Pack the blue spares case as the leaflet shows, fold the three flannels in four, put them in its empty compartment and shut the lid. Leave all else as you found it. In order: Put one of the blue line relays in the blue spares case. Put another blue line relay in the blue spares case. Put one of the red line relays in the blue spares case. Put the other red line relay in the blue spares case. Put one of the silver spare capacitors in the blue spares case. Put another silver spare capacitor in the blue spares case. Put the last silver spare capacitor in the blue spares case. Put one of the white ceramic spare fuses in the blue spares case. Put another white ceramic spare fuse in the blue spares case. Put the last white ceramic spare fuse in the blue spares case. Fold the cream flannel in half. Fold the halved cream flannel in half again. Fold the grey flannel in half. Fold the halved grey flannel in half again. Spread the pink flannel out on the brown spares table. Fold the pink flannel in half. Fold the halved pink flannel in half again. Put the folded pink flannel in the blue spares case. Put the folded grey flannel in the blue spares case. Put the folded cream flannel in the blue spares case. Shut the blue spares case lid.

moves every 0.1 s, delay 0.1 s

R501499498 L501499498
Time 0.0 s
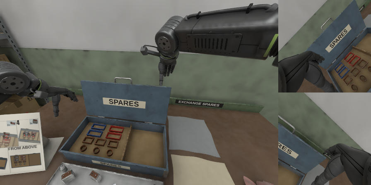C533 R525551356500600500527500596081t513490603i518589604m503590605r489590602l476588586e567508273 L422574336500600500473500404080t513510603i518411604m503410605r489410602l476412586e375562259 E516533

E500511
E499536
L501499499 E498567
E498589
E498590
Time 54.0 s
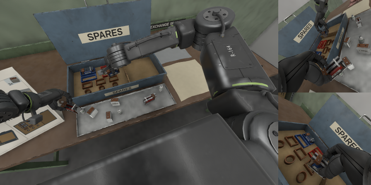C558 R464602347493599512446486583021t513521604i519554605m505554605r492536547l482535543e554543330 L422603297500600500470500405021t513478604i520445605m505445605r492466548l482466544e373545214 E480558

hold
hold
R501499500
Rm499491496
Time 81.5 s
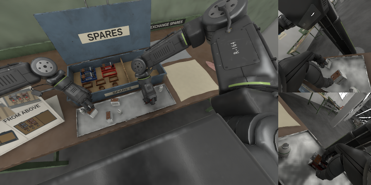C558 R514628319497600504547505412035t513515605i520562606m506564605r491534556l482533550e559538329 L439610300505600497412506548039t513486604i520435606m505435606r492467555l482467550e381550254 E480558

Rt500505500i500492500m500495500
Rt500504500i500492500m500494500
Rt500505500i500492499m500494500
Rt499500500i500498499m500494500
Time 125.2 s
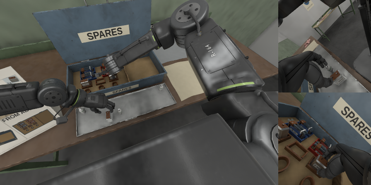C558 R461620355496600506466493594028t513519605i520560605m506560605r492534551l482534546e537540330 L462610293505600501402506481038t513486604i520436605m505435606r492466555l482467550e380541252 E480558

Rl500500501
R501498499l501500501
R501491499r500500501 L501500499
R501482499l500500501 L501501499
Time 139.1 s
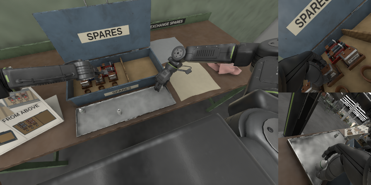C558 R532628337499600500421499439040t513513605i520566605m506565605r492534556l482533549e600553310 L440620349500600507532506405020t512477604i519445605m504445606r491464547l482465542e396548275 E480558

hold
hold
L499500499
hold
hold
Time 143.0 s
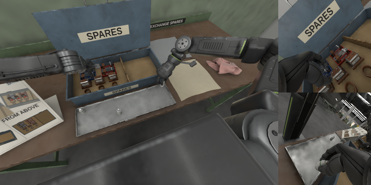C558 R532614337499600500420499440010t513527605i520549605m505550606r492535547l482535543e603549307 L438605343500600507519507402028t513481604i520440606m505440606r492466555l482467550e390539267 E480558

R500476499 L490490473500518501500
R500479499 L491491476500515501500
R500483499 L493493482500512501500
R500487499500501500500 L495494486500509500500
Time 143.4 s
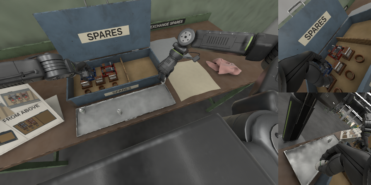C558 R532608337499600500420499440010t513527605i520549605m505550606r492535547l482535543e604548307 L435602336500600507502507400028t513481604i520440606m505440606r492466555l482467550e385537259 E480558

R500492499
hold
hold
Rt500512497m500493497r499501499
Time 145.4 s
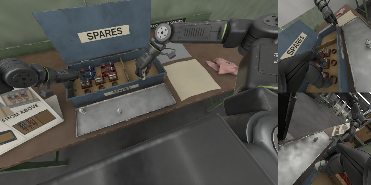C558 R503603339500600500413500452010t512527605i519549605m505550606r491536547l482535543e586542320 L429602319501600503435503424039t512486604i520435605m505434605r492466555l482467550e376537240 E480558

R465497501500505500500t501514496m500492497 L495501482499523501500
R465497501501505501500m500491496 L495501482499523500500
R466498501501505501500t501515495 L495501482499523500500
R465498501500505501500t501517494i499493497m499490495 L495501483499523501500
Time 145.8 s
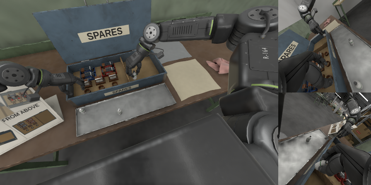C558 R492602340500600500410500456010t512527605i520549605m506550606r491536547l482535543e579541324 L428602314501600502419502441039t512486604i520435605m505434605r492466555l482467550e375540238 E480558

R466499501500505500500 L496501485499523501500e500504502
R466500502500505500500i499493498 L497501487499523501500
R467504503501504500500 L497502488499523501500
R468509503501504501500e468502508 L498504488499523501500
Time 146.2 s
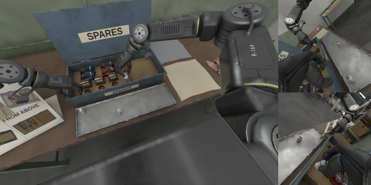C558 R481602341500600500408500461010t513527605i520549605m505550606r491536547l482535543e570540327 L426603310501600501407501464039t512486604i520435605m505434605r492466555l482467550e375542237 E480558

R469513503500503501500 L497511485499523501500
R470515504500503501500 L498519482499522500500
R473514504500503500500 L499522483500520500500
R477512503501503500500 L500521487500518500500
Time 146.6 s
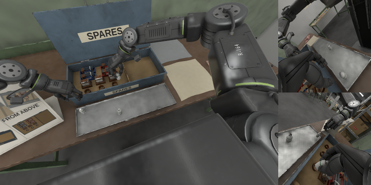C558 R470607342500600499407499464010t513527605i520549605m505550606r491536547l482535543e560541330 L425607305500600500401500489039t512486604i520435605m505434605r492466555l482467550e375544238 E480558

R483510502 L501516491500514500500
R488507501501502501500 L501512494500510500500
R493504501 L502507496500506501500
Rt502516494
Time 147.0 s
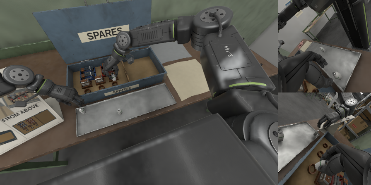C558 R465610343500600500406500467010t513527605i520549605m505550606r491536547l482535543e553544331 L425612302500600500400500504039t512486604i520435605m505434605r492466555l482467550e375547240 E480558

hold
hold
hold
hold
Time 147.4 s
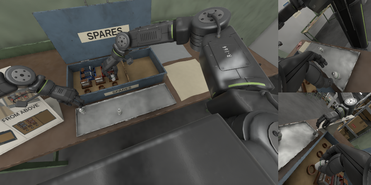C558 R464610343499600500406499467010t513527604i521549605m505550606r491536547l482535543e552544331 L425613302500600500400499506039t512486604i520435605m505434605r492466555l482467550e375548241 E480558

Rt501514496i498494498
R502499500t501511497i498495498m500492496 L502499500
hold
Rt501512497
R502500499m499492497
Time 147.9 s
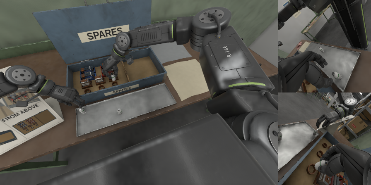C558 R464610344499600500406499467011t513526605i520549605m506550605r491536547l482535543e553544331 L426613302499600500400499506039t512486604i520435605m505434605r492466555l482467550e375548241 E480558

hold
hold
hold
R501500499 L501502499
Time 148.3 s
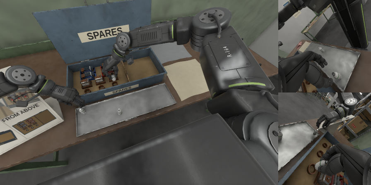C558 R464610344499600500406499467010t513526605i519549605m505549606r491536547l482535543e553544331 L426613302500600500400499506039t512486604i520435605m505434605r492466555l482467550e376548241 E480558

R501502499 L501505499e501499503
R501504499 L501510499
R500507499 L501513499
R500508499501500500500 L501516499
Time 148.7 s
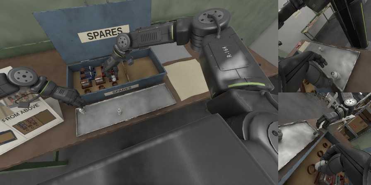C558 R464611343499600500406499467010t513526605i519549605m505549606r491536547l482535543e553545331 L426615302500600500400500506039t512486604i520435605m505434605r492466555l482467550e376548241 E480558

R500509499 L500519499
R501510499 L500520499
R501510499501500501500e498503500 L500520499500500500500
R501509499e498502500 L501518498
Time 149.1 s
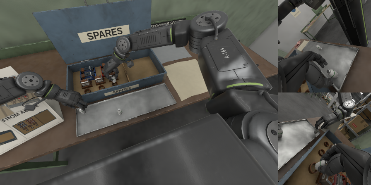C558 R464615344499600501406500467010t513526605i519549605m505549606r491536547l482535543e552546331 L426621302500600500400500506039t512486604i520435605m505434605r492466555l482467550e376550242 E480558

R500507499e498503500 L501515499
R500506498501500500500 L501512499
R501504498 L501509499
R501502499 L501505499
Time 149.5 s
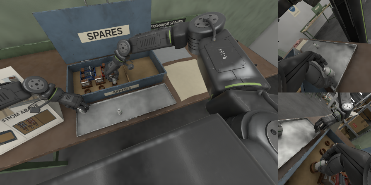C558 R464618343499600502406499467010t513526605i519549605m505549606r491536547l482535543e552547331 L425627302500600500400500506039t512486604i520435605m505434605r492466555l482467550e376553244 E480558

hold
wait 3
R501500499
R501501499
R501502499t500513496i500496499
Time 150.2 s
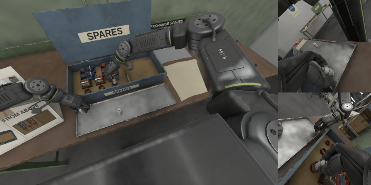C558 R464618343499600502406500467010t513526605i519549605m505549606r491536547l482535543e551547331 L426628302500600500400500506039t512486604i520435605m505434605r492466555l482467550e377553244 E480558

R501503499
R501504499
R501505499
R501505499
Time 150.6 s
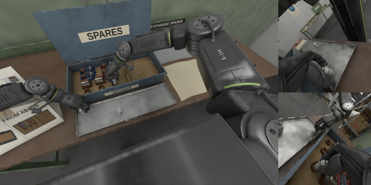C558 R464619343499600502406500467010t513526605i520549605m505550606r491536547l482535543e551548331 L426628302500600500400500506039t512486604i520435605m505434605r492466555l482467550e377553244 E480558

R500505499
R500505499
R501505499t500513496i499495498m500491496
R501504499t500514496
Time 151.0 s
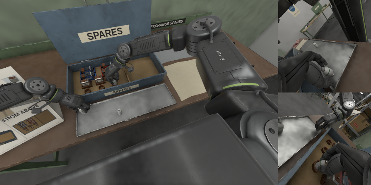C558 R464622343499600502406500467010t513526605i520549605m505550606r491536547l482535543e551550331 L426628302500600500400500506039t512486604i520435605m505434605r492466555l482467550e377553244 E480558

R501503499
R501503499m499491495
Rt500515495
hold
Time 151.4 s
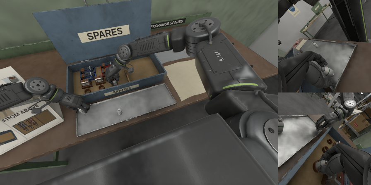C558 R464623343499600502406500467010t513526605i521548605m505550606r491536547l482535543e551550331 L426628302500600500400500506039t512486604i520435605m505434605r492466555l482467550e377553244 E480558

Ri498495498
Rt501515495i498494498m500490495
hold
hold
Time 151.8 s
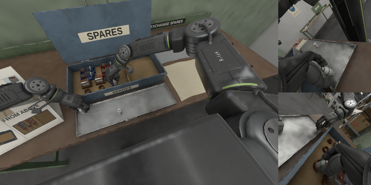C558 R464623343499600502406500467010t513527605i520549605m505550606r491536547l482535543e551550331 L426628302500600500400500506039t512486604i520435605m505434605r492466555l482467550e377553244 E480558

Rt500508498i499497499m500495498 Lt500495500i500505500m500504500
Rt500501500i500500499m499500500
Rt500499500i500501500m499501500 Li500505500m500504500
Rt500499500i500502500m500502500 Lt500496500i500505500m500504500
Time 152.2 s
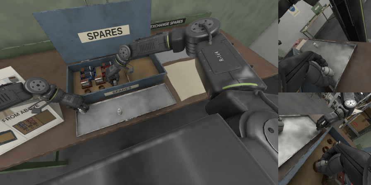C558 R464623343499600502406500467013t513525605i520550605m505551606r491536547l482535543e551550331 L426628302500600500400500506030t512482604i520440605m505438605r492466555l482467550e377553244 E480558

Rt500498499i500502500m500502499 Lt500496500i500505500m500504500
Rt500498500i500503500m500503500 Li500505500m500504500
Rt500493500i500508500m500508500r500499503l500499503 Lt500496500i500505500m500504500
Rt500490500i500512500m500512500 Lt500496500i500505500m500504500
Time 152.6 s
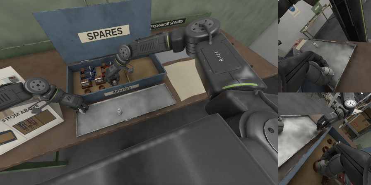C558 R464623343499600502406500467019t513522605i520554605m505555606r491536547l482535543e551550331 L426628302500600500400500506021t513478604i520446605m505443605r492466555l482467550e377553244 E480558

Rr500499506l500498505 Lt500496500i500505500m500504500
Ri500506500r500499504 Lt500496500i500506500m500504500
Rr500500503l500500502 Lt500496500i500506500m500504500
Rr500500502l501500501 Lt500501500i500500499m500504500
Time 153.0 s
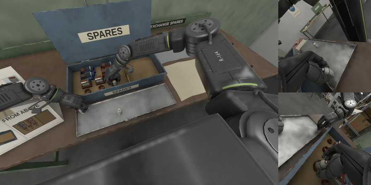C558 R464623343499600502406500467037t513514605i520564605m505565605r491534553l481533548e551550331 L426628302500600500400500506014t512475605i520450606m505447605r492466555l482467550e377553244 E480558

Rl501500501 Lm500504500
Rl501500502 Lm500504500
Rr500500501 Lt501496499i500502500m499500500
Rl500500501 Lt501489498i499505500m500501499r500500499l501500499
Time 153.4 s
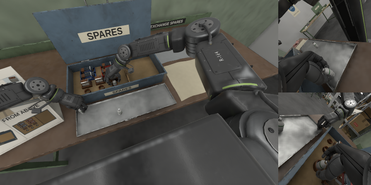C558 R464623343499600502406500467038t513514605i520564605m505565605r491534554l482533550e551550331 L426628302500600500400500506014t512477605i520450605m505451605r492466555l482467550e377553244 E480558

Lt501488497i499505499m500502498r500500497l501500498
Rr500499501 Lt500492498
Lt501492498i499506498m500504499l501500498
Lt501490497m500505498r500500498l500500498
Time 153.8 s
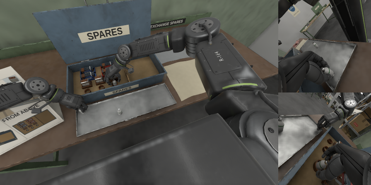C558 R464623343499600502406500467038t513514605i520564605m505565605r491534556l482533550e551550331 L426628302500600500400500506011t512474604i520451606m505450605r492466553l483467548e377553244 E480558

Lr500500498
Li499506498r500500498l500500498
Lr500500498
hold
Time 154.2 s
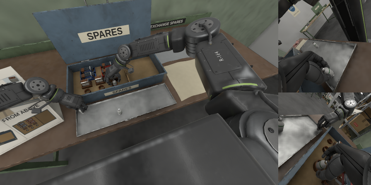C558 R464623343499600502406500467038t513514605i520564605m505565605r491534556l482533550e551550331 L426628302500600500400500506011t512474604i520451606m506450605r492467550l482467545e376553244 E480558

L501499499r500499498l500499498
R501494499 L501494499
R501487499 L501488499500499500500
R501476499 L501479499
R501468499e503482499 L501472499500499500500r500499499l500499499e497487496
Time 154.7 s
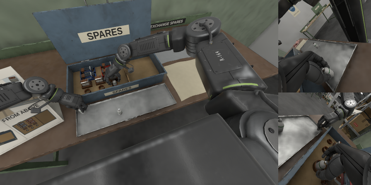C558 R464621343499600502406500467038t513514605i520564605m505565605r491534556l482533550e551549331 L426625302500600500400500506011t512474604i520451606m506450605r492466549l482466544e376552243 E480558

R502461497e505477498 L500465499500499500500e497484495
R503459493e507474497 L501461500500498500500e497483493
R507467481500501500500 L501459500e499485495
R510478469499503500500 L501460503500497500500t502490498r500499499e500485497
